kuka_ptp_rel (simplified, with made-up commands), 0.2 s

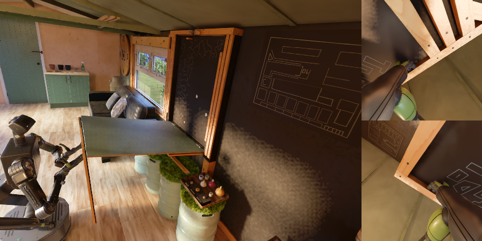R joints 25 36 -71 127 -109 -75 -80, 338 -124 881, -3 -4 100, 100 6 3, 96, tips 15 -36 106, 21 130 107, 2 133 107, -13 131 104, -30 124 85. L joints 32 34 -78 128 -104 -80 -87, 337 110 886, 0 4 100, -100 4 0, 96, tips 15 36 106, 21 -130 107, 3 -135 105, -12 -131 104, -31 -125 83. Torso joints 138. Base. Camera 401 -1579 1761, 49 79 -37, 87 -49 11

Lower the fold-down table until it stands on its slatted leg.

R: PTP_REL {A1 -0.15, A2 0.02, A3 -0.12, A4 -0.11, A5 -0.24, A6 -0.18, A7 0.13}
R: SET_middle({middle_x 0.1, middle_y -1.1, middle_z 0.0})
L: PTP_REL {A1 -0.19, A2 -0.14, A3 -0.19, A4 -0.18, A5 -0.35, A6 -0.15, A7 0.03}
